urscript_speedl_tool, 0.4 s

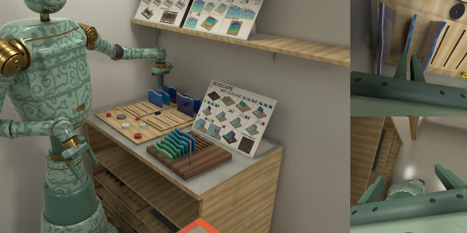R -372 783 1163, 46 87 -18, -36 0 -93, 110. L -89 686 1997, 1 100 -1, -77 0 -63, 9. Base. Camera 1707, 0 41 91, 100 -1 0

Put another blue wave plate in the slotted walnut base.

speedl(in_tool([0.000, 0.000, 0.000, 0.00, 0.00, 0.00]), a=5) # right
rq_move(0) # right
speedl(in_tool([-0.014, -0.006, 0.008, 0.00, 0.00, 0.00]), a=5) # left
rq_move(233) # left
set_base([0.000, 0.000, 0.000])
